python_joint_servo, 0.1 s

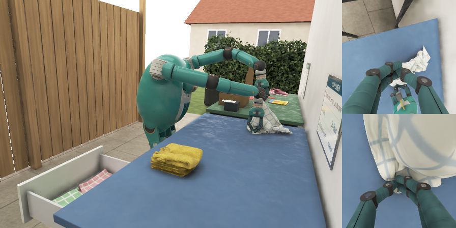R joints 92 5 -72 19 84 -80 25, 604 -13 837, 1 1 -100, 99 11 1, 0, tips 0 -10 146, 12 0 146, -12 5 147. L joints 115 46 -109 70 -69 63 22, 622 164 997, 22 0 -97, 92 -34 21, 0, tips 0 0 145, 12 -2 146, -12 -2 146. Torso joints 476. Base. Camera 695 -1500 1290, -40 88 -26, 91 42 4
right.servo_j([1.603, 0.091, -1.256, 0.329, 1.459, -1.391, 0.441])
right.gripper.move(0.000)
right.move_thumb(0.000, -0.010, 0.146)
right.move_index(0.012, 0.000, 0.146)
right.move_middle(-0.012, 0.005, 0.147)
left.servo_j([2.009, 0.799, -1.908, 1.225, -1.202, 1.105, 0.386])
left.gripper.move(0.000)
left.move_thumb(0.000, 0.000, 0.145)
left.move_index(0.012, -0.002, 0.146)
left.move_middle(-0.012, -0.002, 0.146)
torso.move(0.476)
base.move(0.000, 0.000, 0.000)

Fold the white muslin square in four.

right.servo_j([1.600, 0.087, -1.257, 0.321, 1.459, -1.387, 0.436])
right.move_thumb(0.000, 0.016, 0.132)
right.move_index(0.012, -0.018, 0.136)
right.move_middle(-0.012, -0.013, 0.137)
left.servo_j([2.010, 0.799, -1.907, 1.223, -1.201, 1.106, 0.385])
left.move_thumb(0.000, -0.023, 0.130)
left.move_index(0.012, 0.015, 0.136)
left.move_middle(-0.012, 0.016, 0.136)
